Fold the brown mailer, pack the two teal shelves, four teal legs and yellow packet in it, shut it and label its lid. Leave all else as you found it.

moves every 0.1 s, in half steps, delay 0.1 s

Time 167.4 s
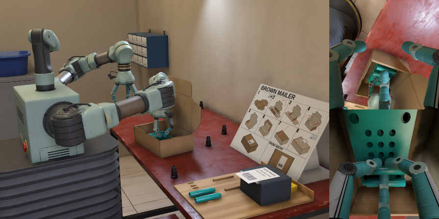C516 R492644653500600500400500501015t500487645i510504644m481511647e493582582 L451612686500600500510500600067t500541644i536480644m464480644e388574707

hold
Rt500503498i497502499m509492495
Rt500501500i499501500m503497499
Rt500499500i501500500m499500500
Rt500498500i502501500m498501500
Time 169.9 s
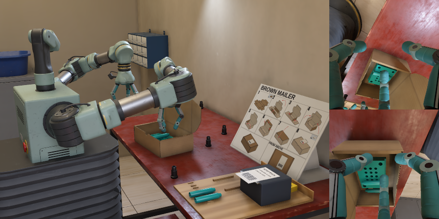C516 R500623616500600501400500501044t500470646i525515647m474515646e509567549 L451612686500600500510500600067t500541644i536480644m464480644e388574707

R548490344
R545490344498506501500
R543490345497506499500
R540490344498508501500
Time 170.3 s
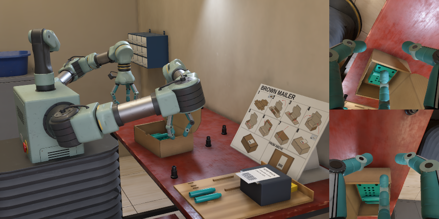C516 R508621590500600501400500503044t500470646i525515647m474515646e513567522 L451612686500600500510500600067t500541644i536480644m464480644e387574707

R540490344498508501500
R539488342498510501500
R539488342498510501500
R539488345498510501500
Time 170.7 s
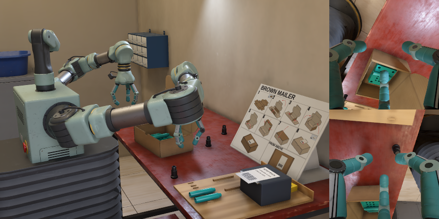C516 R516619560500600500400500509044t500470646i525515647m474515646e507568490 L451612685500600500510500600067t500541644i536480644m464480644e387574707

R538494348500510500500
R537514362499508498500
R534538380499506498500
R527560417
